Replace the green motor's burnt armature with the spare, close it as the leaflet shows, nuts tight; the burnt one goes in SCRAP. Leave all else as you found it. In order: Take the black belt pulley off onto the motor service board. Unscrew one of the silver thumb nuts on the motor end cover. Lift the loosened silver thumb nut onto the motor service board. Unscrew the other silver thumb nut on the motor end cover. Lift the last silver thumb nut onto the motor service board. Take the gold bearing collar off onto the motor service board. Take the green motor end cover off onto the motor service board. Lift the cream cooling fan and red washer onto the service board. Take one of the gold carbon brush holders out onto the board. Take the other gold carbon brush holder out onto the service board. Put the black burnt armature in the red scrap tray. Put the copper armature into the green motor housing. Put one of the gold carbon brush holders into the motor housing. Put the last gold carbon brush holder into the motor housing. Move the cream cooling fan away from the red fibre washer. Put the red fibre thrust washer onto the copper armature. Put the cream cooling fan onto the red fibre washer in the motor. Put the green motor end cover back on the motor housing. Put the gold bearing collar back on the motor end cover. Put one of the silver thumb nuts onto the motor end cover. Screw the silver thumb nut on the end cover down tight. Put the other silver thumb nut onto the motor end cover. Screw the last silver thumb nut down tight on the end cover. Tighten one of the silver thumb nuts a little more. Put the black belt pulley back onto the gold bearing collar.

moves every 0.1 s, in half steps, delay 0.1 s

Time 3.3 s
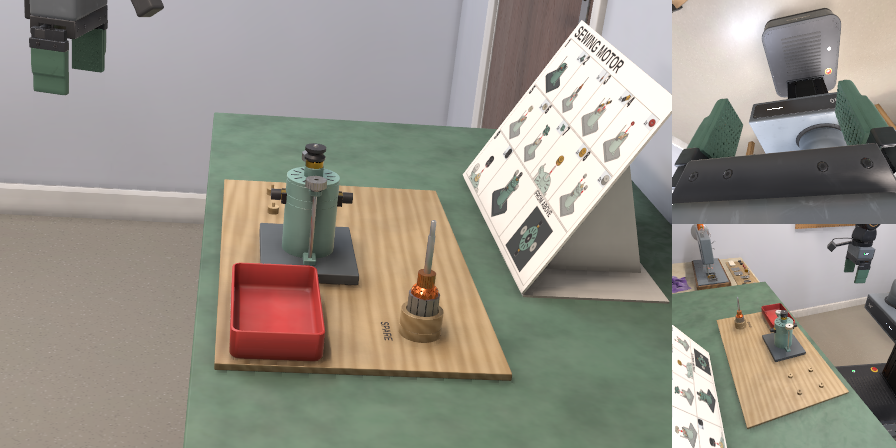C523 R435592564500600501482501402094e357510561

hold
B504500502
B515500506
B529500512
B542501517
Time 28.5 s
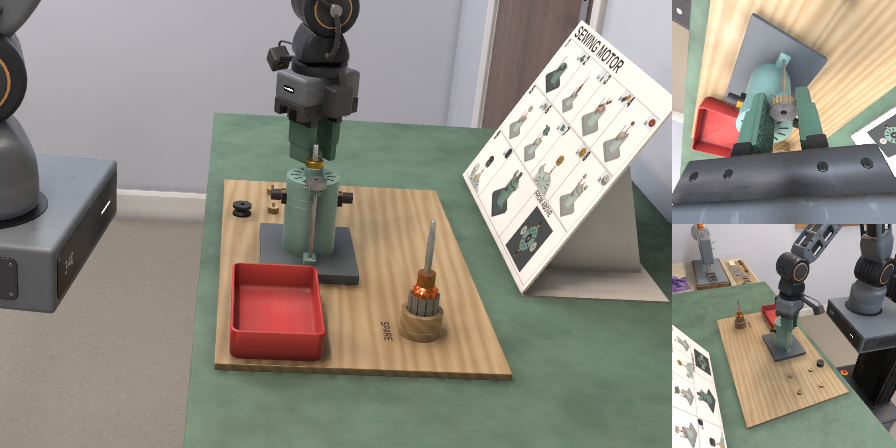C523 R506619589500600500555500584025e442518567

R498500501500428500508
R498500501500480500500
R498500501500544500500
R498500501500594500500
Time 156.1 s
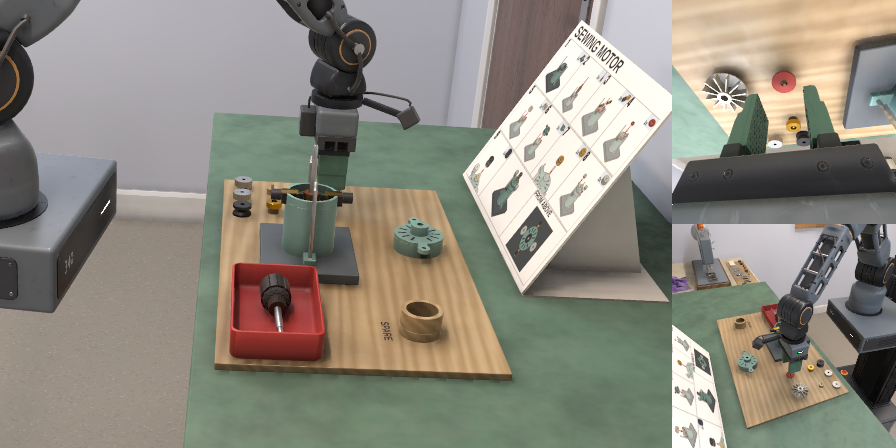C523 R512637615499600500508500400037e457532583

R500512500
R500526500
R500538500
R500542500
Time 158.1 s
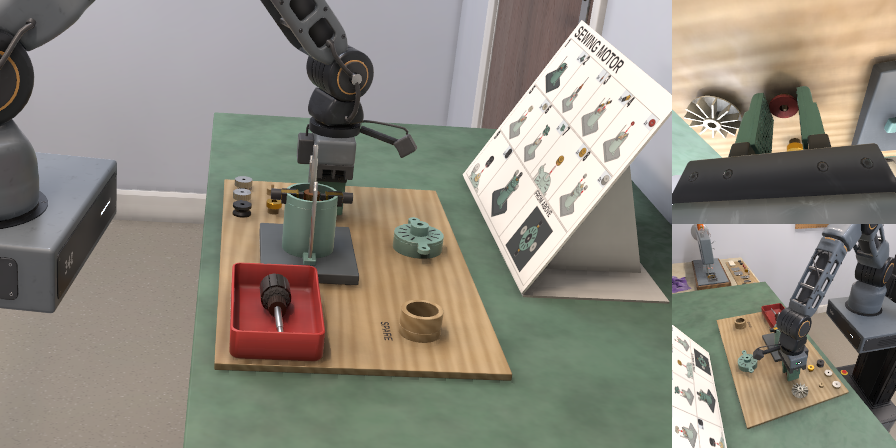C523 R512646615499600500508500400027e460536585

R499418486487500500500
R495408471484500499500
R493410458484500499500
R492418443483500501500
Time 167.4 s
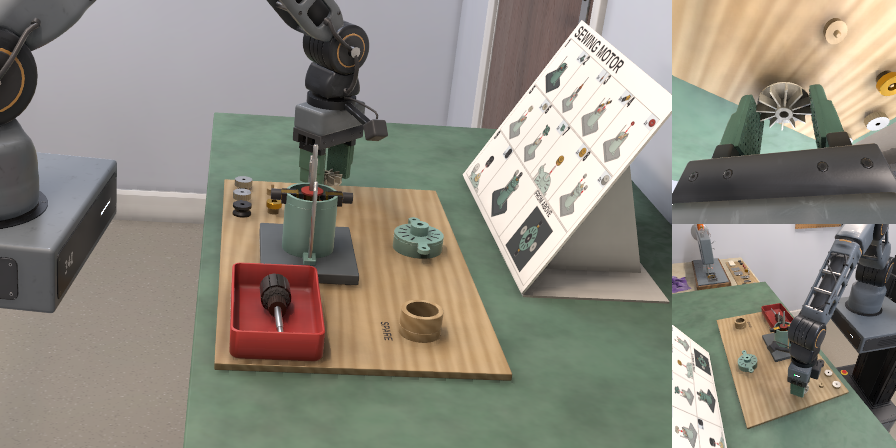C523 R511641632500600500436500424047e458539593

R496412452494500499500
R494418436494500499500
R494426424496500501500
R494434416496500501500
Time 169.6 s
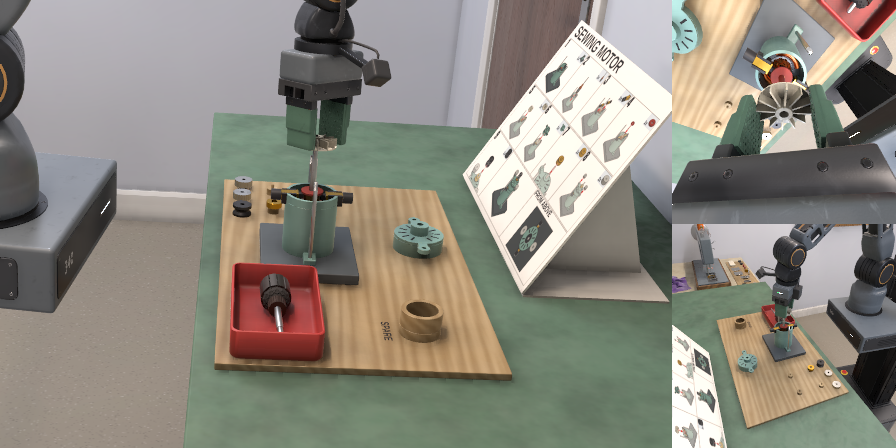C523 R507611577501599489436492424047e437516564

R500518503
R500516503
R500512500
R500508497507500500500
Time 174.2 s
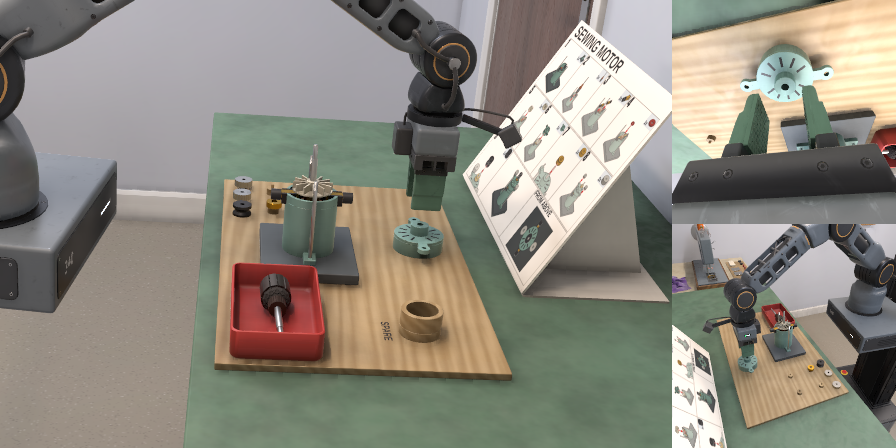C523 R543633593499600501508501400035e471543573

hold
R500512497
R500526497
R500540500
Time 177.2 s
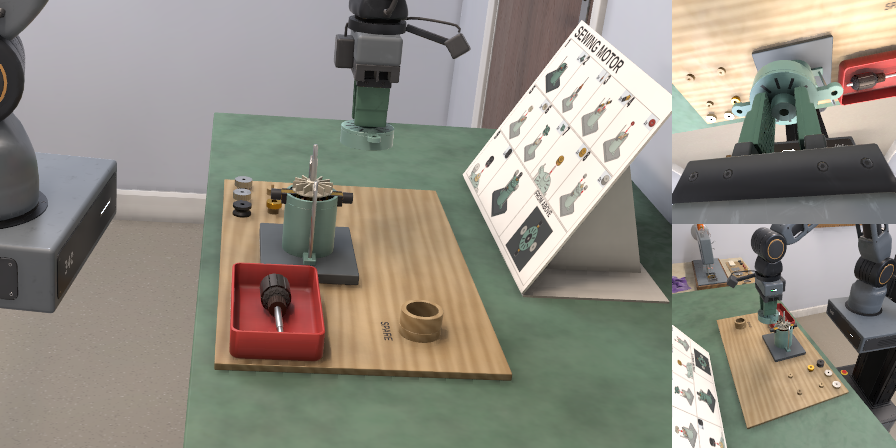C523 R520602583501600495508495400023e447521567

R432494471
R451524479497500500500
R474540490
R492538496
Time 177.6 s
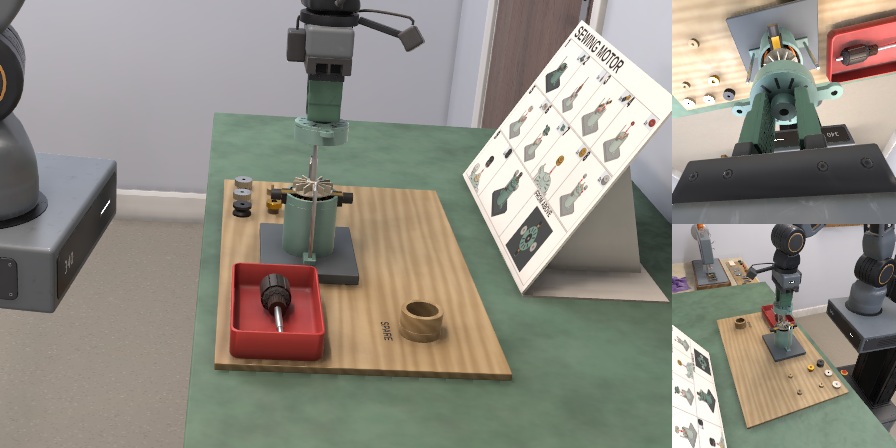C523 R507603577501600493508492401023e434514563

R500524500
hold
hold
hold
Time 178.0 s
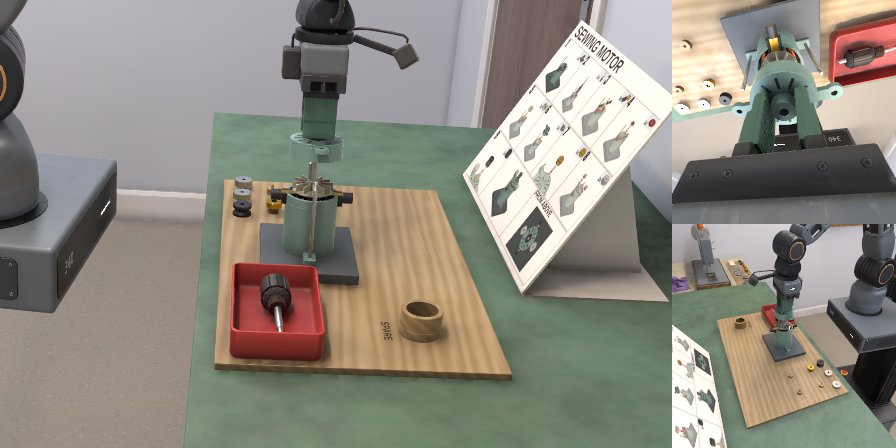C523 R507607577501600492508492401023e435515563

R500504500500506500500
R500510500500510500500
R500514500
R501516502
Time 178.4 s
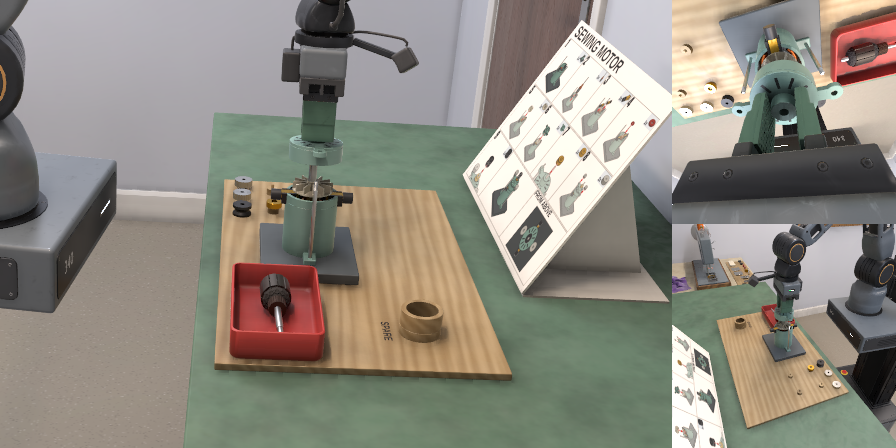C523 R507608577501600492503492400023e436515563

R500516503
R500516503
R498514501
R500512500502502499500
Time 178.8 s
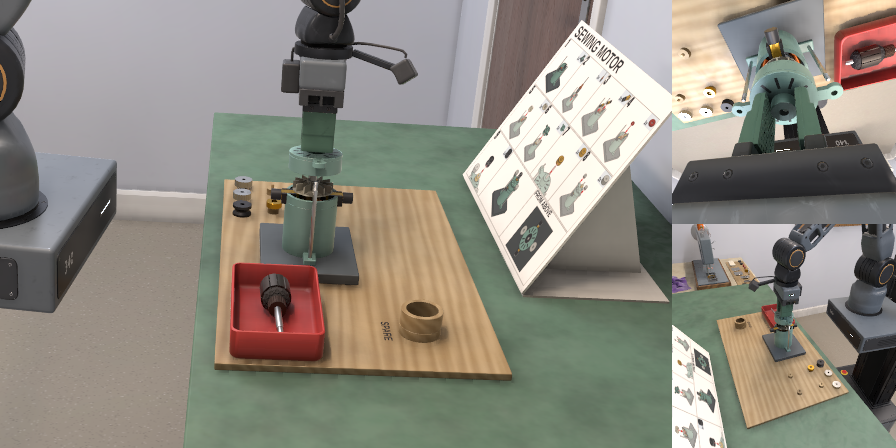C523 R507612578501600492503492400023e438516564

R500510497504502499500
R500506497507500500500
R500504497510500500500
R500502497511500501500
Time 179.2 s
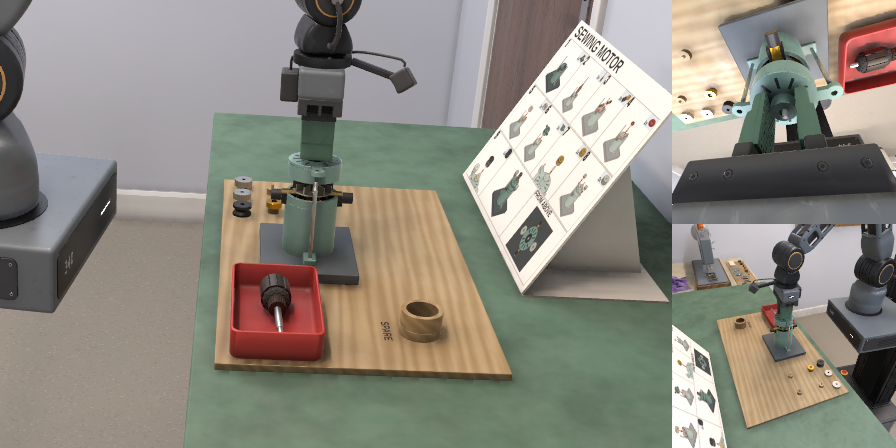C523 R507614577501600496503496400023e438516564

hold
hold
hold
R500502500
R500506500
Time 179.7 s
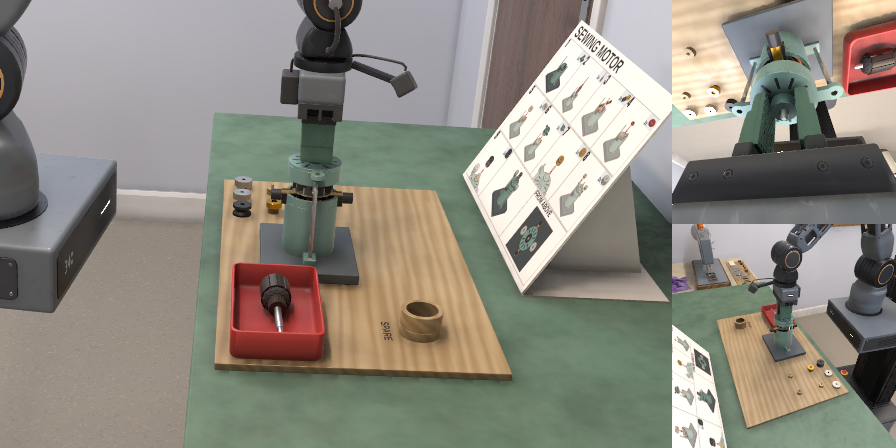C523 R507614577500600500503500400023e438516563

R500510500
R500510500
R500498500
hold
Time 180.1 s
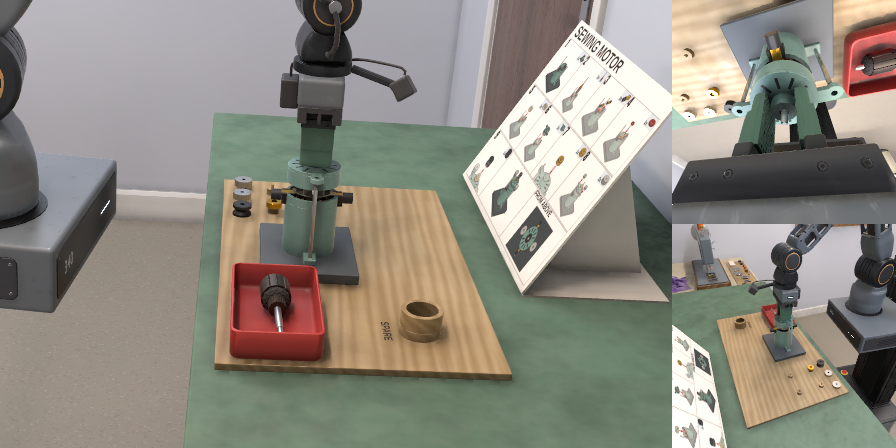C523 R507616577500600500502500400023e439517563

hold
hold
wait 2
R502502499502500499500
hold
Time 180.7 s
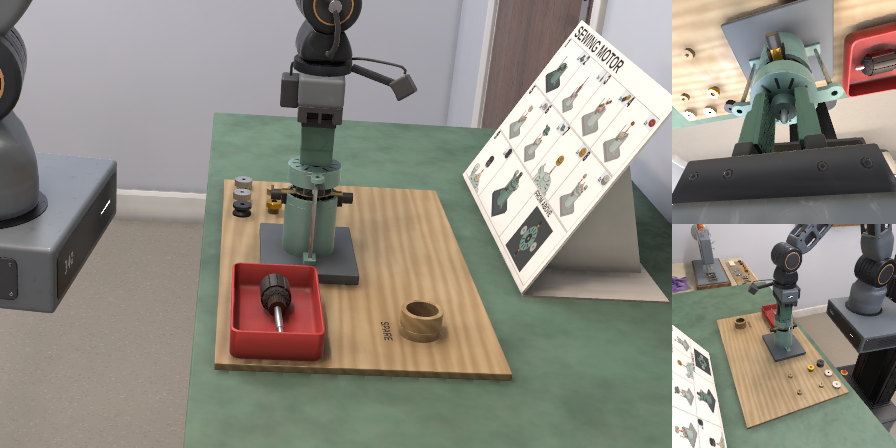C523 R507615577500600500503500400023e439516563

R501502502
R500504503
hold
R498502501
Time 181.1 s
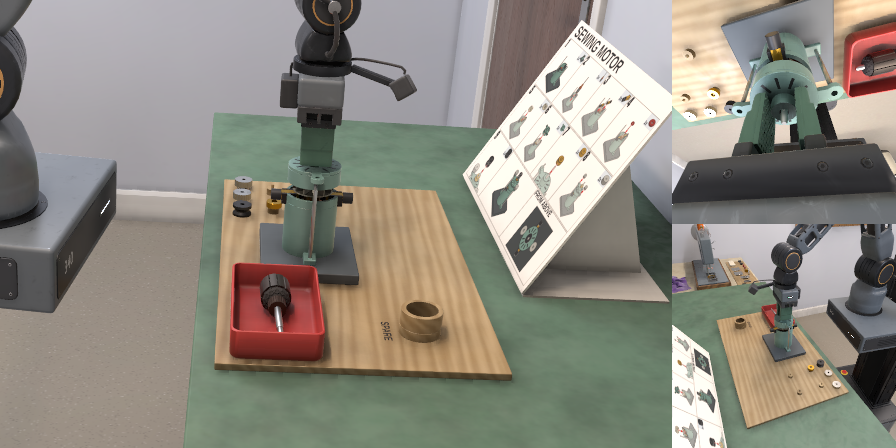C523 R507616577501600500502500400023e439516563

R497502500503498500500
R499502498
R500500497
R502500496
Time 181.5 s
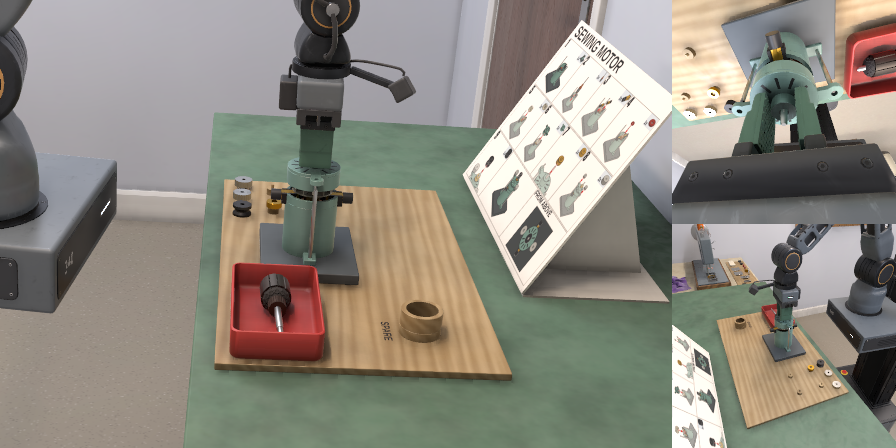C523 R507616577501600501503501400023e439516563

R503500498
R503500500
hold
R501500502
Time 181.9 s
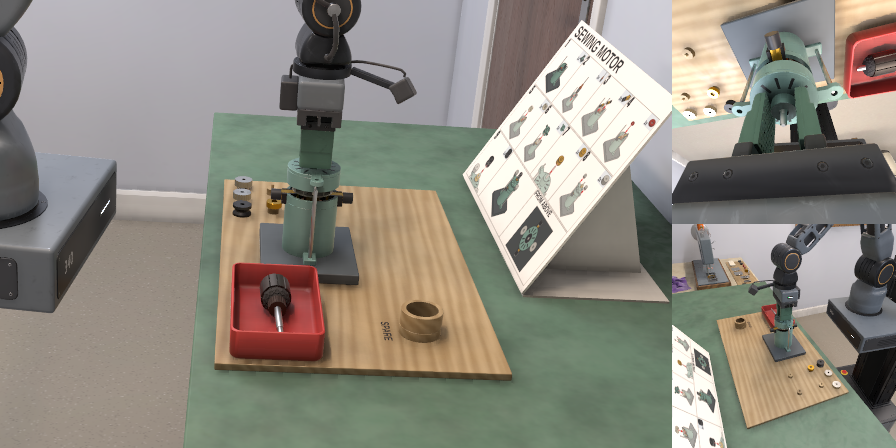C523 R507616577500600501503501400023e439517563

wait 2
R500502500
R500504500
R500508500
R502510499
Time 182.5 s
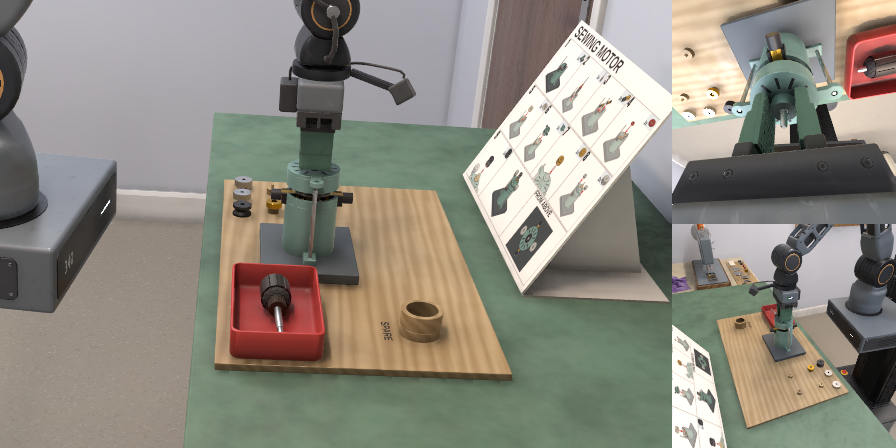C523 R507617577501600501503501400023e439517563

R500510500
R500508500
R500508500
R500510500
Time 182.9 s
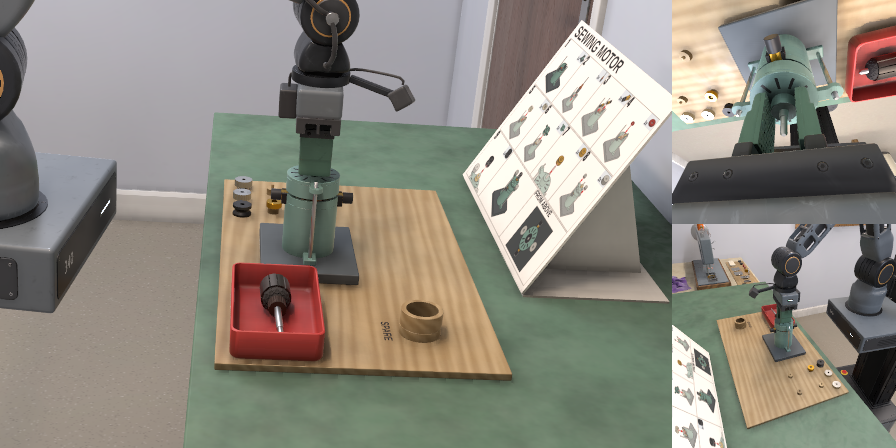C523 R507619577501600501503501400023e441517563

hold
R500500500
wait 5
R500500500500500500513
hold
hold
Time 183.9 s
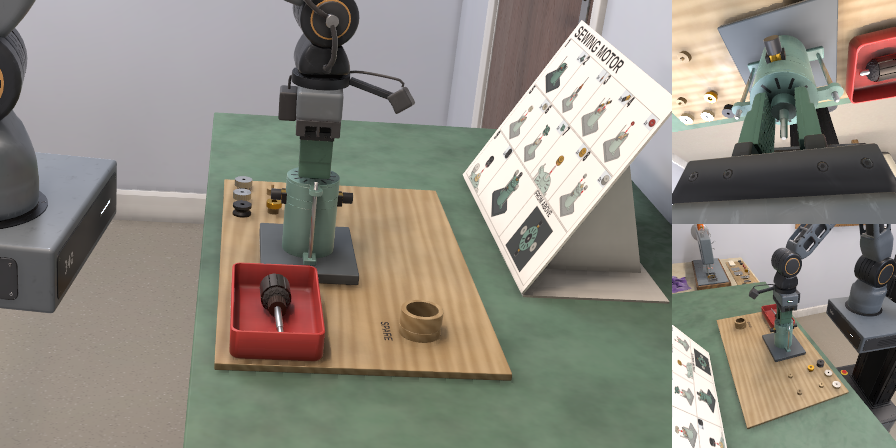C523 R507619577501600501503501400023e441517563

hold
hold
hold
R500494500
R500476500
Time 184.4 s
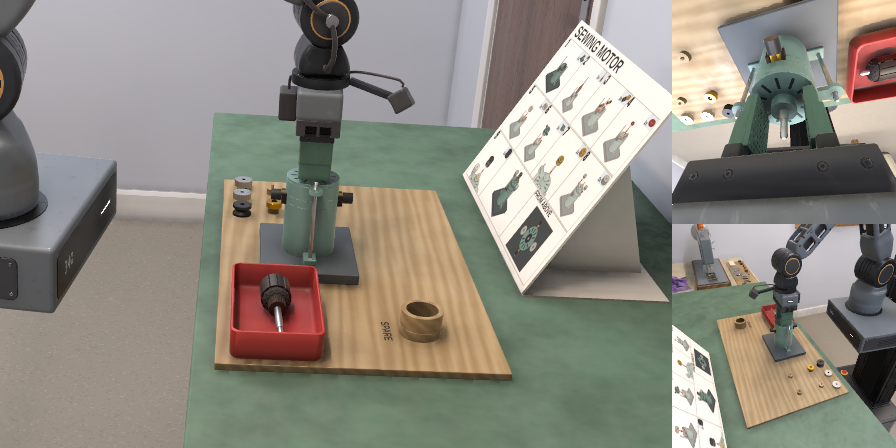C523 R507619577501600501503501400036e441517563

R501456502
R496434508
R490426523498498501497
R480454553498498501497
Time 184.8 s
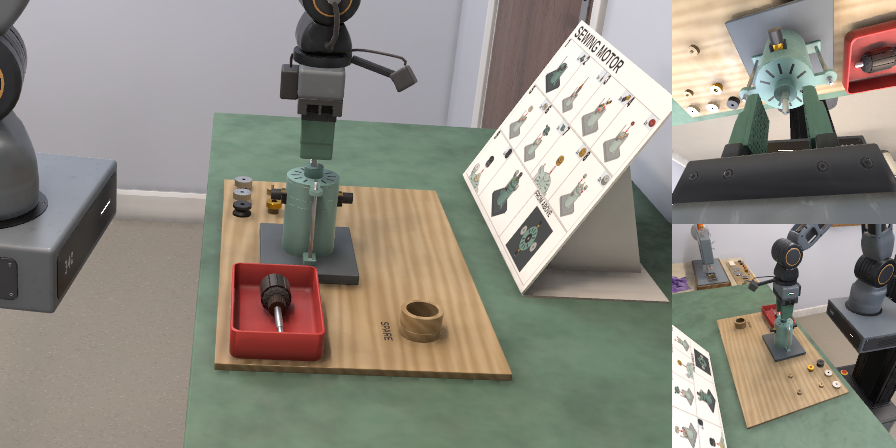C523 R507608578501600501503501400036e434514563

R474496581501498502500
R469532594501496502500
R467554591
R467572586500498500500
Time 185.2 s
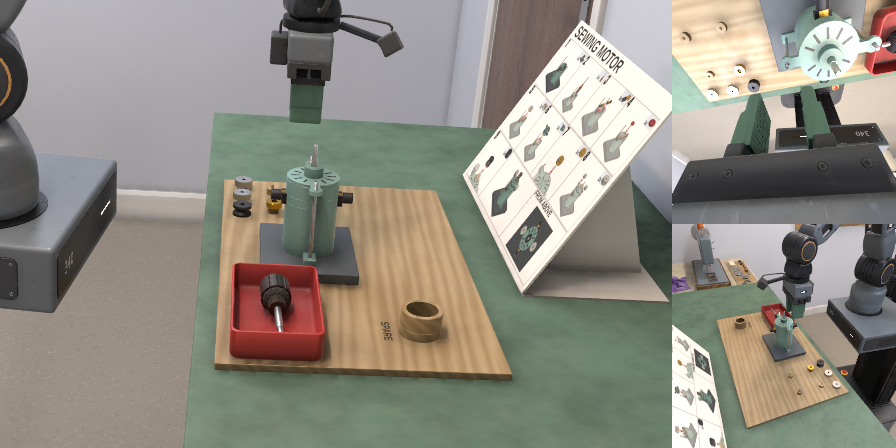C523 R501609595500600500505500400033e434515568

R473582576500498500500
R476592567501496502500
R480592553
R487578533501498502500
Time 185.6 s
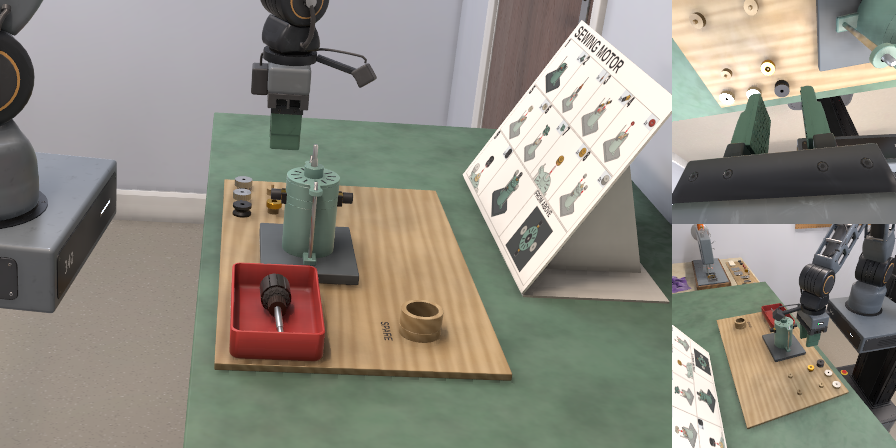C523 R496624609500600500507500400033e440519575

R494556515
R498528504
hold
hold
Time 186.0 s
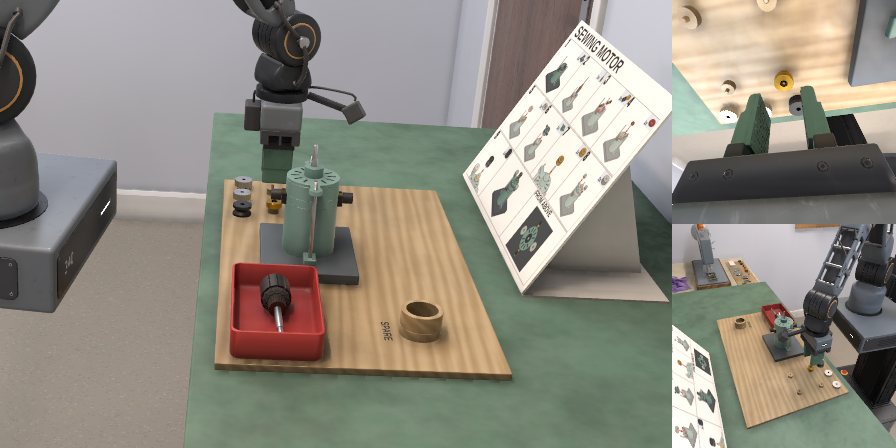C523 R494636614499600500508500400033e446524581

R502514499
R503528500
R501538502
R500542500
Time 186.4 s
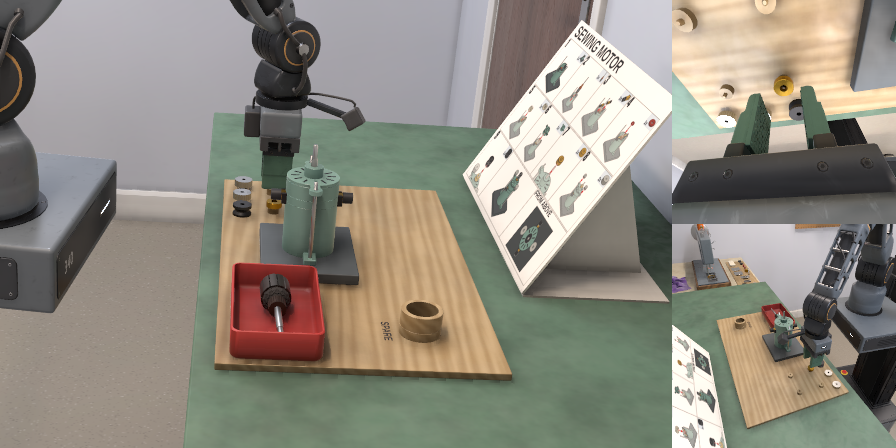C523 R494639614499600500508500400033e448525582

R499534498
R500520500
R500508500
hold
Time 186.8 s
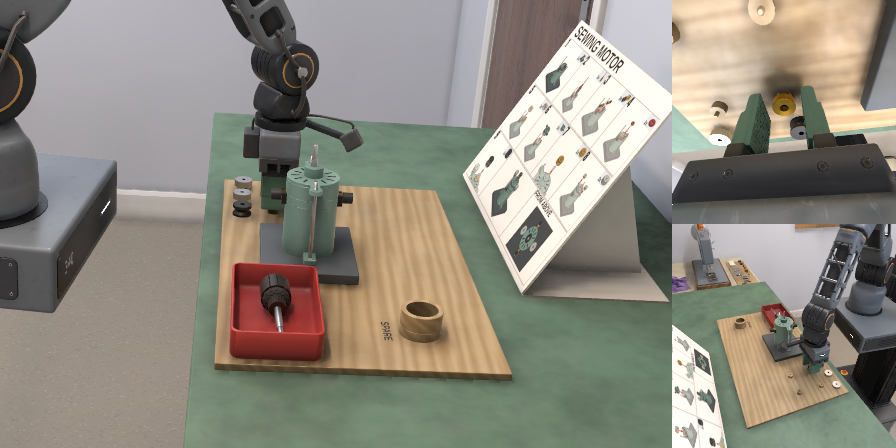C523 R494646614499600500508500400033e452529585

hold
R500500500499500498481
hold
hold
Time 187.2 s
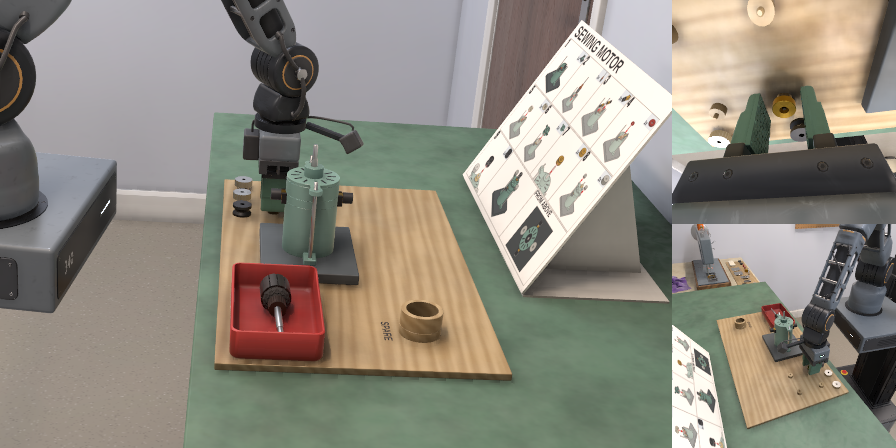C523 R494646614499600500508500400033e451529585

hold
hold
hold
hold
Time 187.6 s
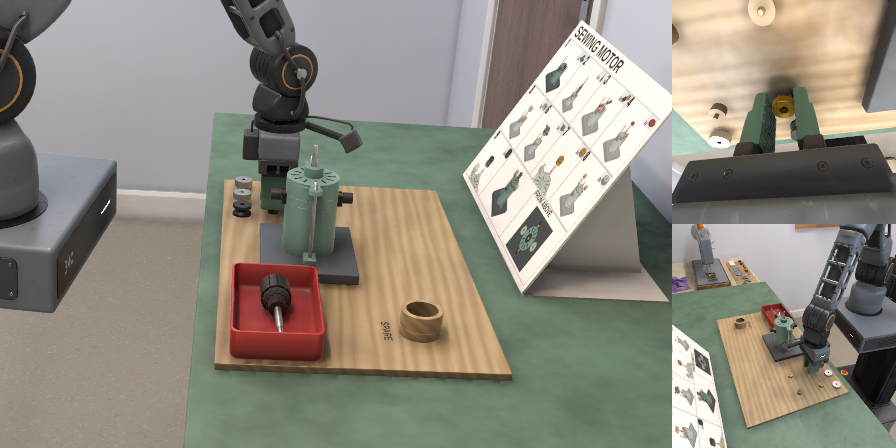C523 R494646614500600500508500400021e451529585

hold
R500500500500500500493
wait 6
R499482498
R500462497
R503436490497500500500
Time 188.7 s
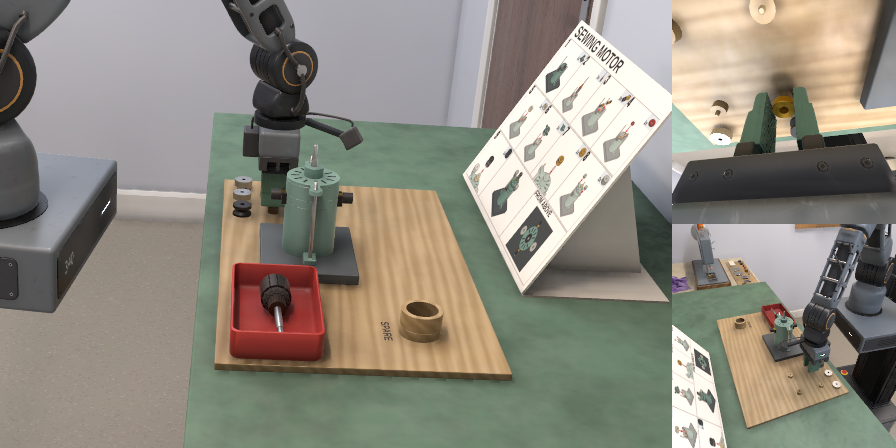C523 R494642613500600500508500400021e449527583

R507420480493500500500
R513410465490500500500
R518412451492500499500
R521420439492500499500
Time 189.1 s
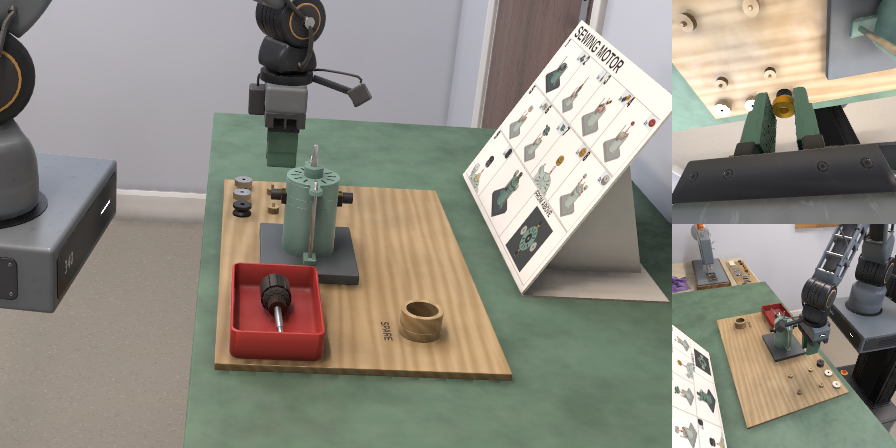C523 R496624607500600495508495400021e441519576

R523428432490500500500
R528436425490500500500
R531442418490500500500
R530456414492500499500
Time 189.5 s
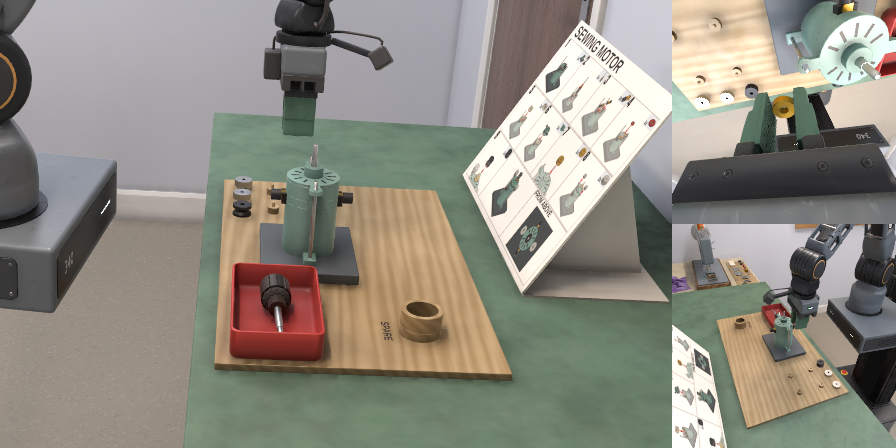C523 R502610591500599489508489401021e436516568

R529470417492500499500
R522492437492500499500
R515510463
R506514485
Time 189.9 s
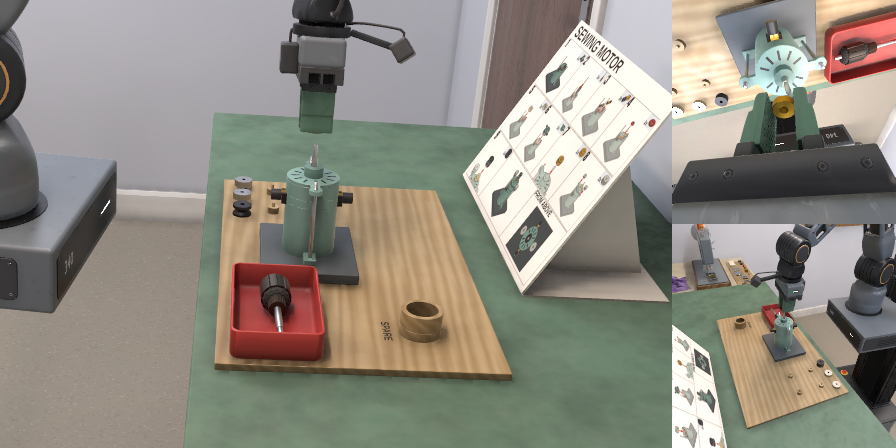C523 R507607578501599484508484402021e436515565

hold
hold
hold
R499506498
R499510498
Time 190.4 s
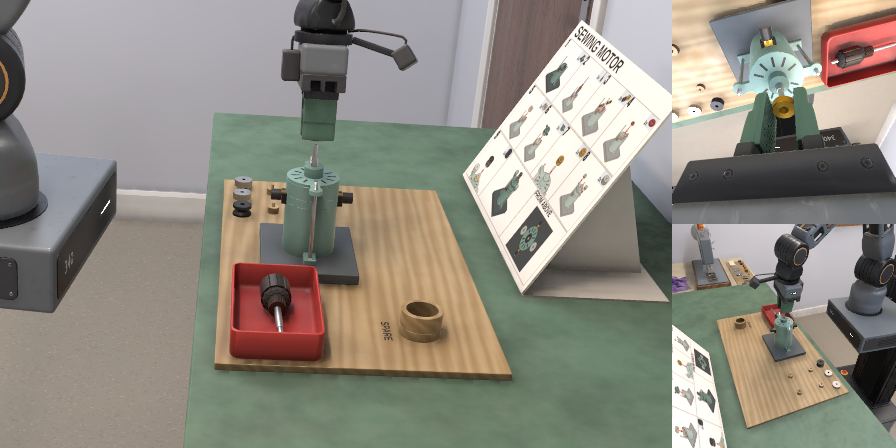C523 R507608577501599484508484402021e436516565

R500514500
R501518502
R500518503
R500516503
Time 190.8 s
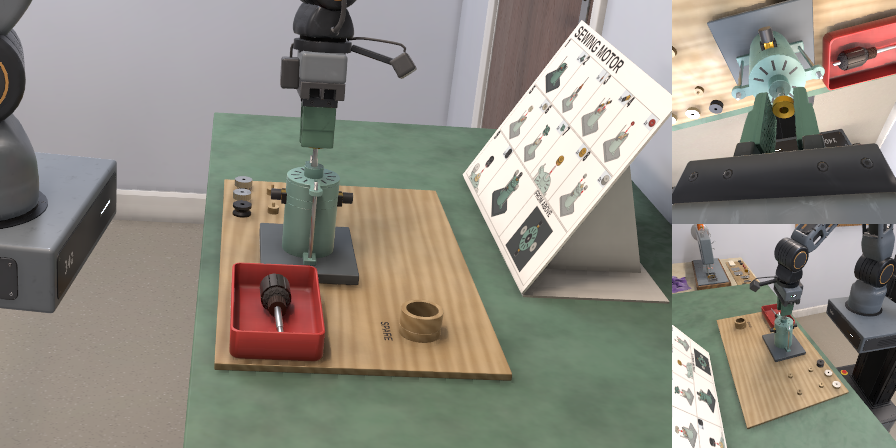C523 R507611577501599484508484402021e438516565

R498514501
R500512500
R502508499511500501500
R500506497521500501500
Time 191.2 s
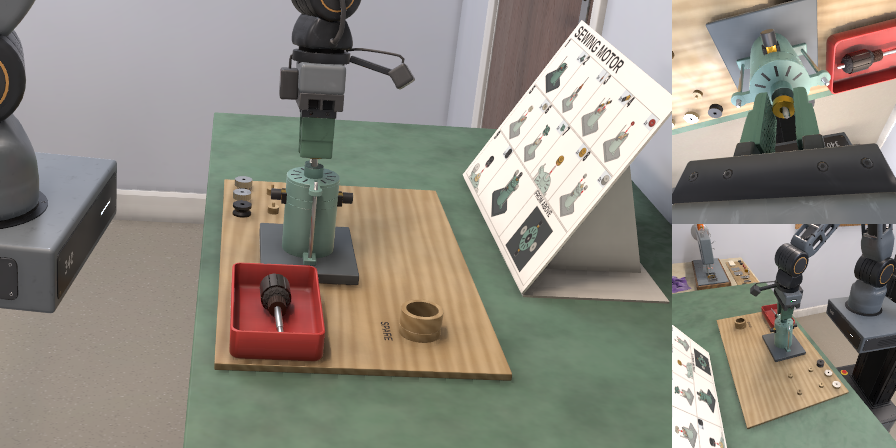C523 R507614578501599485508484402021e439517565

R499504496524500502500
R499504498520500503500
R500502500511500501500
hold
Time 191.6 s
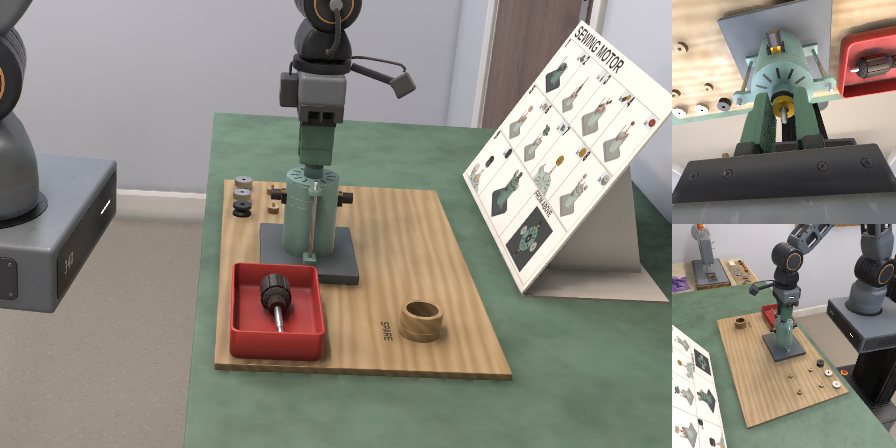C523 R507616577500600500508500400021e439516563

hold
hold
R500504500
R500508500
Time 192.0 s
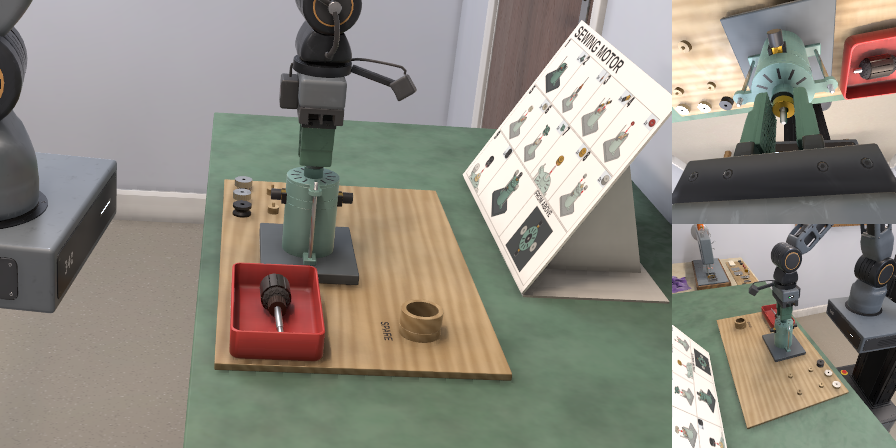C523 R507616577500600501508501400021e439516563

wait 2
R500500500
hold
R500500500500500500513
hold
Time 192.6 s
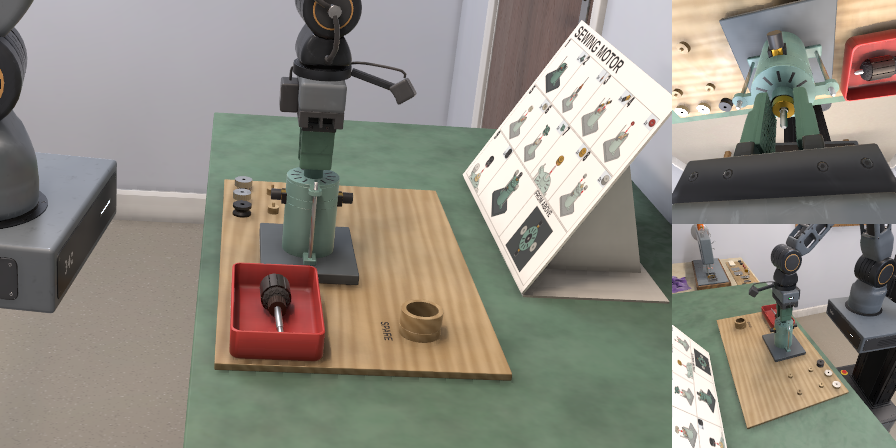C523 R507617577500600500508501400021e440517563

hold
hold
hold
hold
R500498500
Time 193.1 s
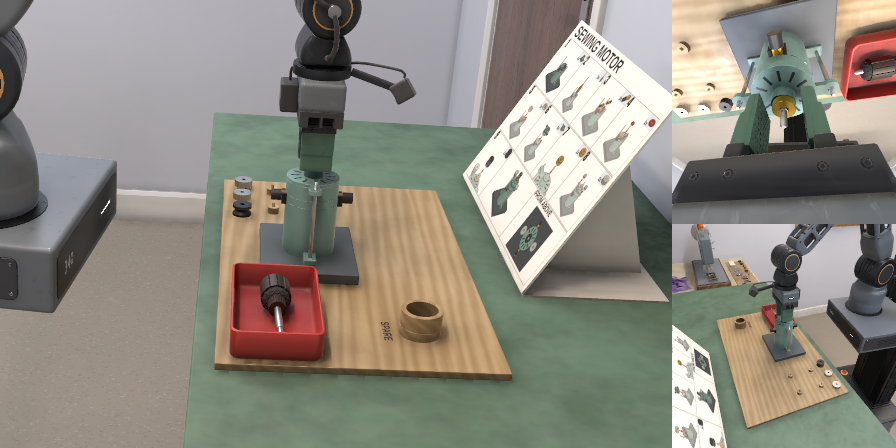C523 R507617577500600501508501400034e440517563

R500482500
R500462503
R493448513
R485446529500500500503
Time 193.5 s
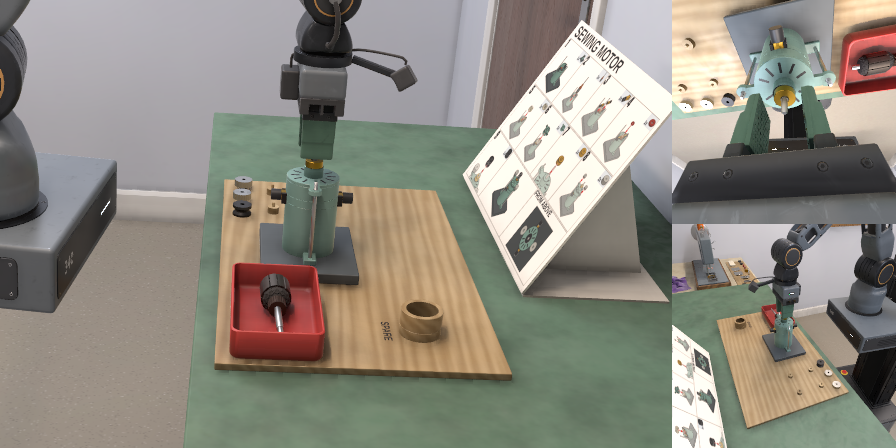C523 R507611578500600501508501400034e438516563

R468466557
R457494581
R451518593
R452532592
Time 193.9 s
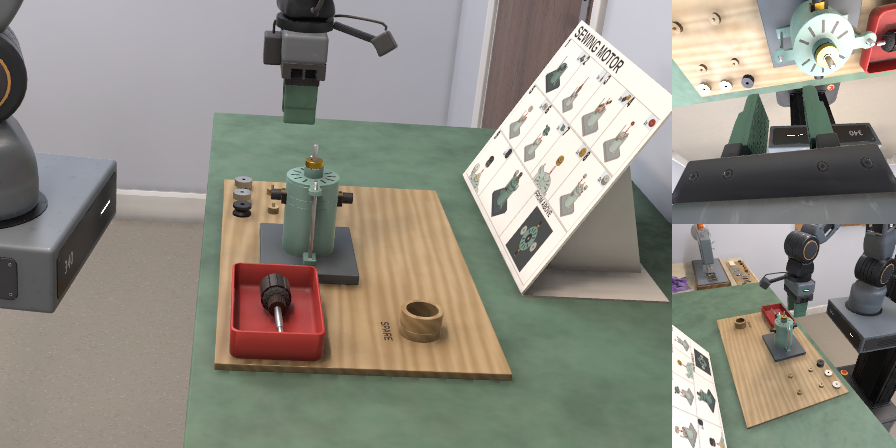C523 R499606591500600500508500400037e431514564

R451544588
R453554584
R457564579
R462572572
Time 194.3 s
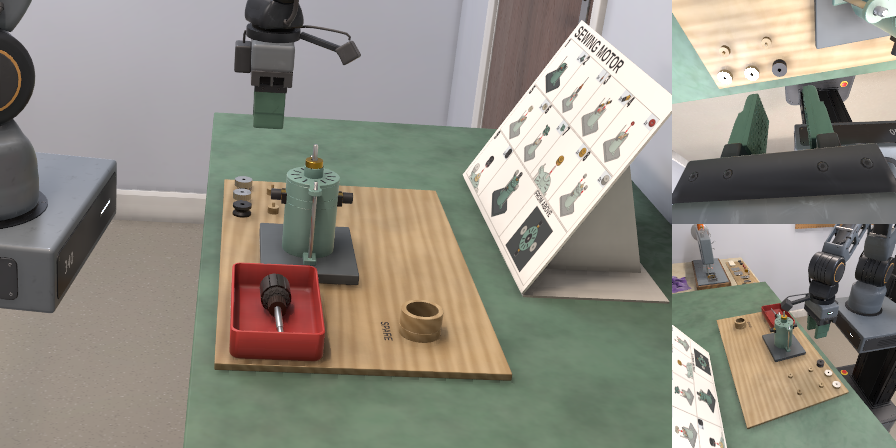C523 R488618611500600500508500400037e433516573

R466582561
R474588548
R485574529
R493554513
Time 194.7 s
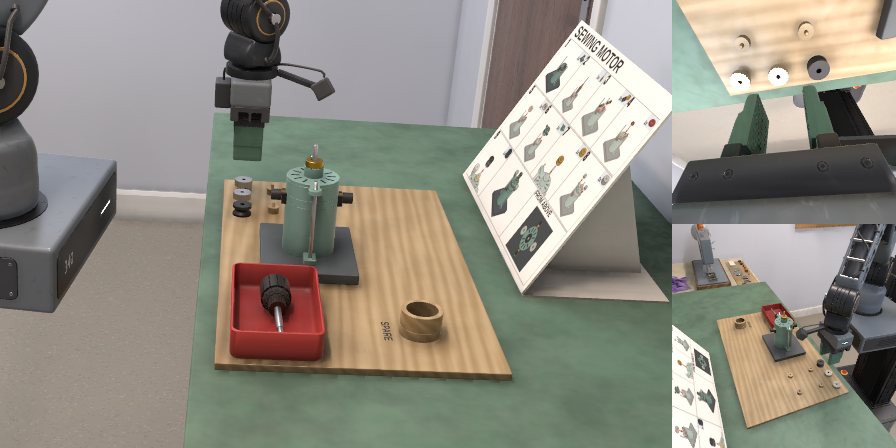C523 R482634622500600500508500400037e440522584

R497528502
hold
hold
hold
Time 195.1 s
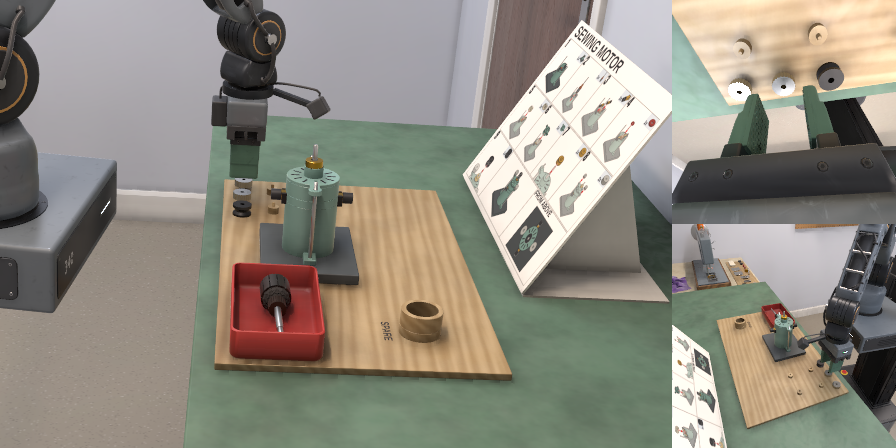C523 R482638622500600500508500400037e441523585

R500512500
R500526500
R501538502
R501542502
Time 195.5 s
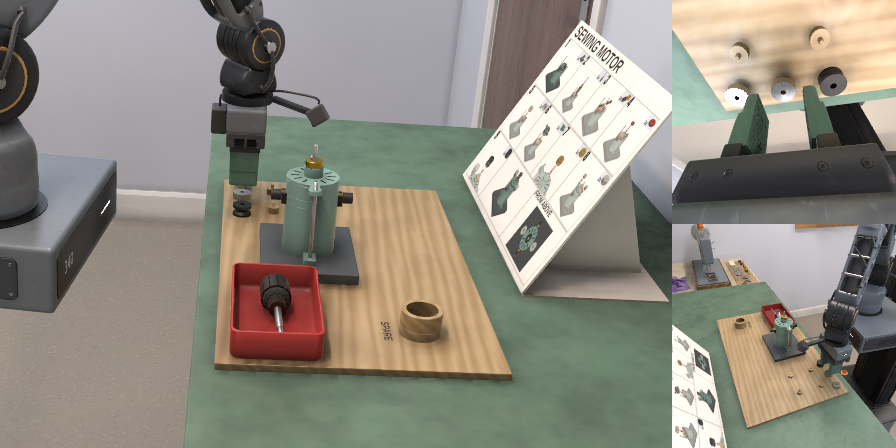C523 R482643622500600500508500400037e444525588

R500534500
R499522498
hold
hold
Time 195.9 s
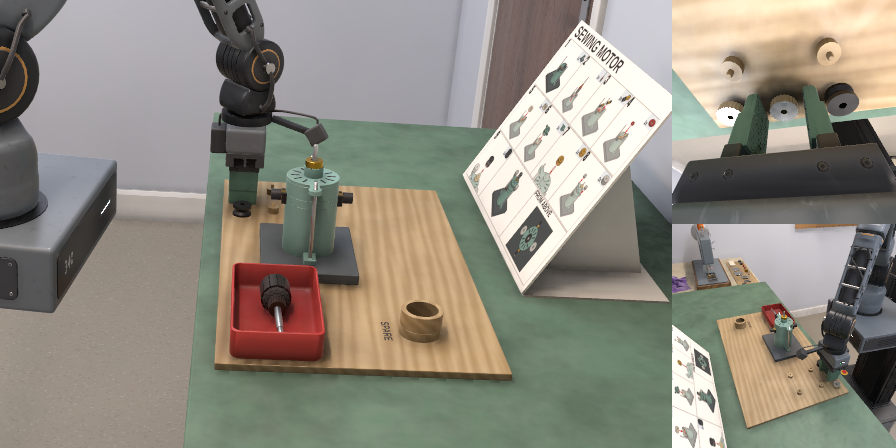C523 R482648622500600500508500400037e447528590

hold
R500500500500500500480
hold
hold
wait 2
